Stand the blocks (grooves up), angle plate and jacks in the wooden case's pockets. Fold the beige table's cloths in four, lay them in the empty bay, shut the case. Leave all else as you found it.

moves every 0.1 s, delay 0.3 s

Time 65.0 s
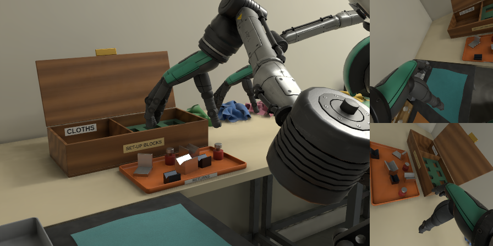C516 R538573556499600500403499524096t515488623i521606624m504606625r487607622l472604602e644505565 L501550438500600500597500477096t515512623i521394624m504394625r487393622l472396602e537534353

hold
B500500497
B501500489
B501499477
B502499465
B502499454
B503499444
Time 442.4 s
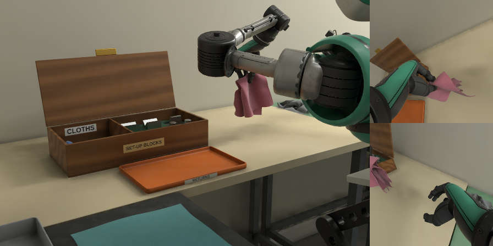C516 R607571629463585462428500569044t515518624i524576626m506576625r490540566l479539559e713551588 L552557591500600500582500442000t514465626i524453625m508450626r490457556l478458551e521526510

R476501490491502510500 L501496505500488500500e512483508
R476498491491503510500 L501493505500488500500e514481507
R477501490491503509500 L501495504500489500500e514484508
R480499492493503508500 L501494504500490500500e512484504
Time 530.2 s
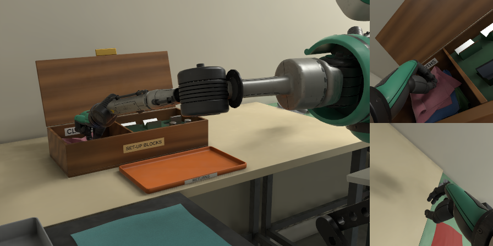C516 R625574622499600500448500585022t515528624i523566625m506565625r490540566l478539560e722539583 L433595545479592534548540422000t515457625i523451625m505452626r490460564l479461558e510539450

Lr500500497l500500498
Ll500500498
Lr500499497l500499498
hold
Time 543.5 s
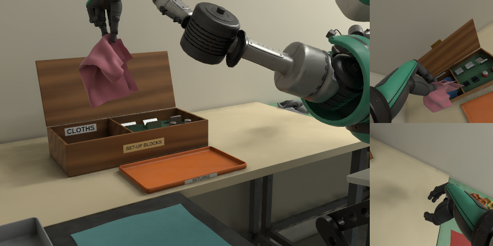C516 R616569623473595484448499585036t515522624i524572625m506572625r490540566l478539560e722539583 L455517533501600501553500415000t514465626i523451625m505449627r490457556l478459551e513512458

R495496501497500505500 L540498512501500498500e498509495
R495496500497500505500 L540498512e497507500
R495496501497500505500 L539499513500501498500e499503500
R495497501497500505500 L539499515500500498500
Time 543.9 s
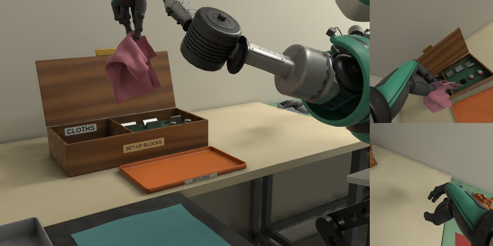C516 R614568623468593480448500585036t515522624i524572625m506572625r490540566l478539560e722540583 L471516537502600502553501415000t514465626i523451625m505449627r490457556l478459551e513514453

R495496501497500505500 L538499518501500498500
R495497501497501505500 L537500519501500498500
R495497501497501505500 L535500521501501498500
R495497501498500505500 L534500523501500498500
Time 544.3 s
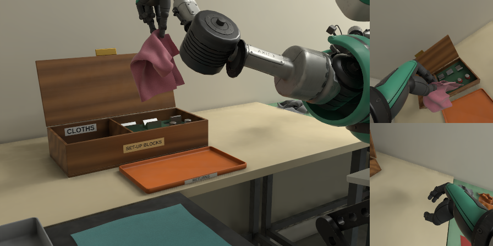C516 R612566623461589476448500585036t515522624i523572625m506572625r490540566l478539560e722540583 L487516543504600503553500415000t514465626i523451625m505449627r490457556l478459551e513516452

R496496501498500505500 L533500525501500498500e502488513
R496496501497500505500 L533500526501500498500e503486514
R495497500497500504500 L532500527501500498500
R495497500497500504500 L532501528501500498500
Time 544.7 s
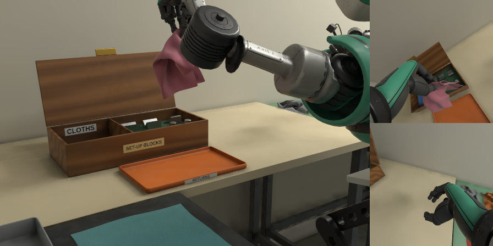C516 R609565623455585473448499585036t515522624i523572625m506572625r490540566l478539560e722540583 L501516552506600504553500415000t514465626i523451625m505449627r490457556l478459551e513514456

R495497501497500505500 L531501528501500498500
R495497501497500505500 L531501528501501498500
R495497501497500505500 L531500528501500498500e506488521
R495497500497500505500 L532501528501500498500e508486521
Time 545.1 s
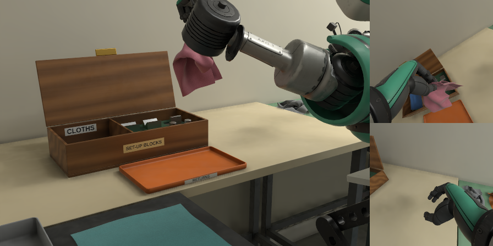C516 R607563624450582470448500585036t515522624i523572625m506572625r490540566l478539560e721540584 L514517563509600505553500415000t514465626i523451625m505449627r490457556l478459551e514508462

R495497501497500505500 L532500527502500498500e509486522
R495496501497500505500 L531501527
R495496501497500505500 L531501527502500498500
R495497500497500505500 L531501528
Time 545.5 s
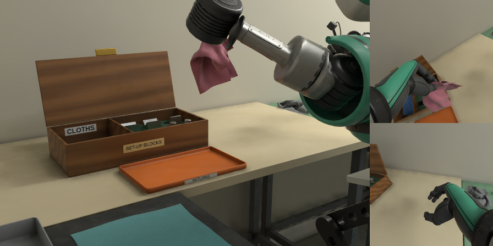C516 R605562624445576467448500585036t515522624i523572625m506572625r490540566l478539560e721541584 L526517574511599506553499415000t514465626i523451625m505449627r490457556l478459551e516503472

R495497500497500505500 L532500528501500498500
R495497500497500505500 L531501527501500498500e514490525
R496497501498500504500 L527501523e513491521
R496498501498500503500 L521500518501500499500e511493516
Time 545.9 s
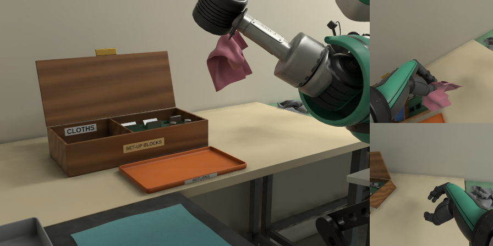C516 R603561624440571464448500585036t515522624i524572625m506572625r490540566l478539560e720542584 L539518585513599508553500415000t514465626i523451625m505449627r490457556l478459551e520499481

L514499512
R498499499499500501500 L508500507
L504500503501500500500
L501500501
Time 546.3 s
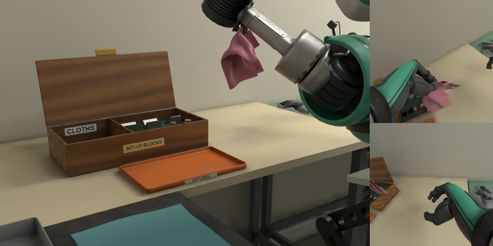C516 R601560625436567461448500585036t515522624i524572625m506572625r490540566l478539560e720542585 L549518594515598508553499415000t514465626i523451625m505449627r490457556l478459551e525496491

hold
hold
Li499506497
hold
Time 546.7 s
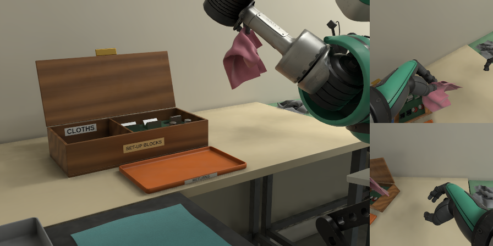C516 R600559624436566461448500585036t515522624i523572625m506572625r490540566l478539560e720542585 L550518595515598509553500415000t514465626i523451625m505449627r490457556l478459551e526495493

hold
Li498506497
hold
hold
Li498506497
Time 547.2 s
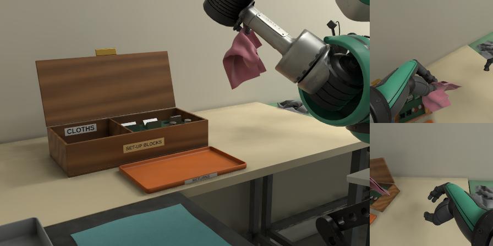C516 R600559624436566461448500585036t515522624i523572625m506572625r490540566l478539560e720542585 L550518595515598509553500415000t514465626i524451625m505449627r490457556l478459551e526495493

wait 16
R499499499500500501500t500504500i500496500m500496500
R497498497499500502500t500505499i500499500m500498499
R493497495498500503500t500502500i500499500m500498500
R489495493497500505500t500502500i500499500m500499500
R485494490496500507500t501507499i500496499m500496499r500500499l501501498
R482492487495500508500t500499500i500501500m500499500r500500501l501500500
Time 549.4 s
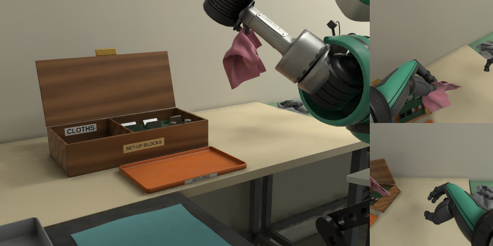C516 R600559624435565460448500585030t515525624i524570625m506570625r490540566l478539560e720543585 L550518595515598509553500415000t514465626i523451625m505449627r490457556l478459551e526495493

R480491486494500509500t500505499i500498500m500497499r500500499l500500499
R479491486494500509500t499496501i500500501m500501501r500500501l500500501e493501505
R479492486494500509500t500498501
R480491487495500509500
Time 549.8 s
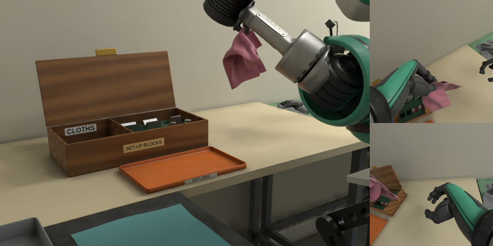C516 R593556619429556457448500585026t515528624i524569625m506567625r490540566l479539559e718544586 L550518595515598509553500415000t514465626i523451625m505449627r490457556l478459551e526495493

R480492487494501509500
R480492487494500509500
R483493488495500508500
R486494490497500507500
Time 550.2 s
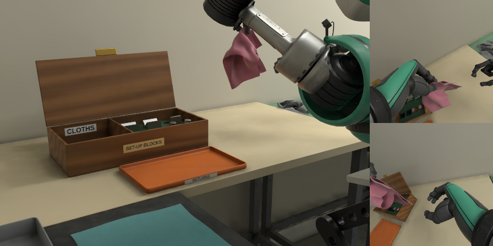C516 R585552614423543453448500585028t515526625i524568626m506568625r490540566l479539560e715545588 L550518595515598509553500415000t514465626i523451625m505449627r490457556l478459551e526495493

R491496493498501505500
R494497496498500503500
hold
hold
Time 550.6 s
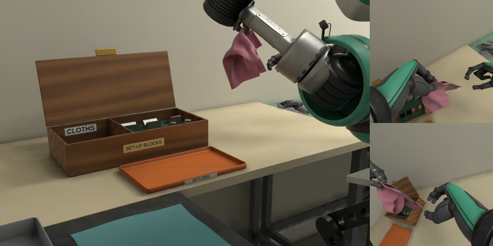C516 R578549609419532451448500585028t515525625i524568626m506568625r490540566l479539560e711546590 L550518595515598509553500415000t514465626i523451625m505449627r490457556l478459551e526495493

hold
hold
hold
R501500500
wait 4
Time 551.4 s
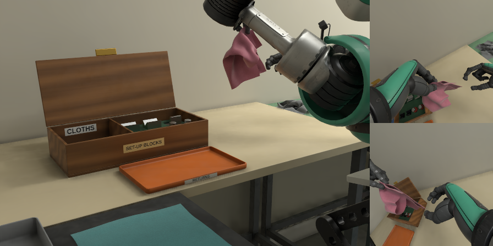C516 R577549609419530450448500585028t515525625i524568626m506568625r490540566l479539560e710547591 L550518595515598509553500415000t514465626i523451625m505449627r490457556l478459551e526495493

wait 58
R498499498
R495500497
R489501494
R484501491
R481501489
R481501490e485500507
